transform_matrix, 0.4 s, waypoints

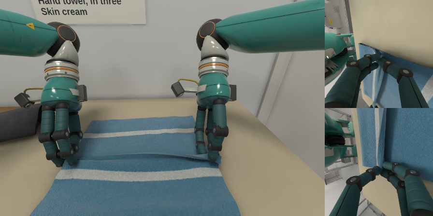R 417 -109 842, -61 10 -79, 79 3 -61, 1, tips 0 -5 146, 12 16 144, -12 9 148. L 425 161 836, -61 -12 -79, 79 2 -61, 0, tips 0 7 145, 12 -5 147, -12 -8 147. Base. Head -3 29. Camera 199 -5 1056, 88 -4 -48, -5 -100 0
right matrix: 0.041 0.791 -0.610 0.417 0.995 0.026 0.101 -0.109 0.095 -0.611 -0.786 0.842; gripper: 0.001; thumb: 0.000 -0.005 0.146; index: 0.012 0.016 0.144; middle: -0.012 0.009 0.148
left matrix: -0.093 0.790 -0.606 0.425 0.992 0.023 -0.122 0.161 -0.082 -0.613 -0.786 0.836; gripper: 0.000; thumb: 0.000 0.007 0.145; index: 0.012 -0.005 0.147; middle: -0.012 -0.008 0.147
base: 0.000 0.000 0.000
head: -0.051 0.498

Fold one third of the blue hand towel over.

right matrix: 0.041 0.796 -0.604 0.418 0.995 0.020 0.095 -0.109 0.087 -0.605 -0.791 0.841; gripper: 0.000; thumb: 0.000 0.004 0.141; index: 0.012 0.015 0.144; middle: -0.012 -0.003 0.143
left matrix: -0.092 0.793 -0.603 0.426 0.993 0.028 -0.114 0.162 -0.074 -0.609 -0.790 0.834; thumb: 0.000 -0.002 0.141; index: 0.012 0.001 0.143; middle: -0.012 -0.001 0.143
head: -0.050 0.498
